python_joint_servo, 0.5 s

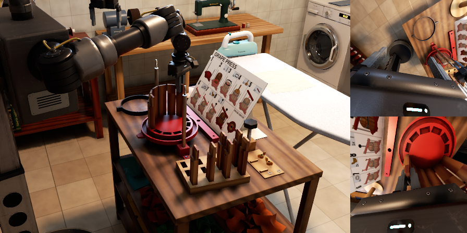R joints 101 -6 -118 59 -71 24 45, 613 -35 1005, 0 0 -100, -93 -36 0, 10. L joints 144 38 -128 116 -72 36 -161, 450 310 1219, 0 0 -100, 65 -76 0, 110. Torso joints 802. Base. Camera -183 -1204 1681, 48 72 -50, 84 -55 1
right.servo_j([1.758, -0.098, -2.053, 1.025, -1.232, 0.411, 0.781])
right.gripper.move(0.010)
left.servo_j([2.519, 0.671, -2.238, 2.026, -1.260, 0.630, -2.804])
left.gripper.move(0.110)
torso.move(0.802)
base.move(0.000, 0.000, 0.000)

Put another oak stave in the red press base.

right.servo_j([1.737, -0.102, -2.060, 1.014, -1.220, 0.401, 0.779])
right.gripper.move(0.026)
left.servo_j([2.518, 0.670, -2.239, 2.024, -1.260, 0.630, -2.806])
